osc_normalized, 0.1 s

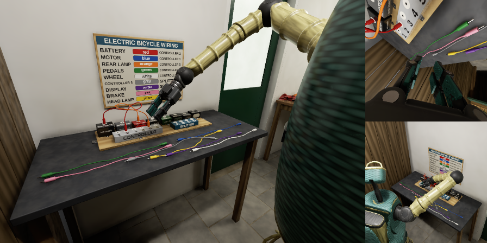R 698 -106 168, 17 72 -67, -96 -4 -28, 30. Base. Camera 194 378 408, 54 -75 -37, -80 -59 3

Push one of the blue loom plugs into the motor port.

[-0.056, -0.106, -0.040, 0.084, 0.035, -0.069, 0.46, 0.000, 0.000, 0.000]
